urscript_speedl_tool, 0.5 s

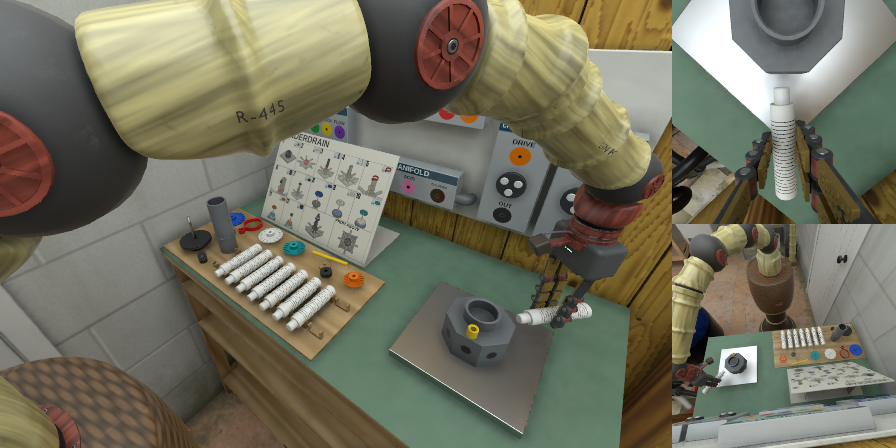R 388 479 401, 1 100 0, -13 0 99, 26. Base. Camera 571, -2 56 83, 100 3 0

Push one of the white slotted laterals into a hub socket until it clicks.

speedl(in_tool([0.003, -0.001, 0.029, 0.00, 0.00, 0.03]), a=5)
rq_move(221)
set_base([0.000, 0.000, 0.000])
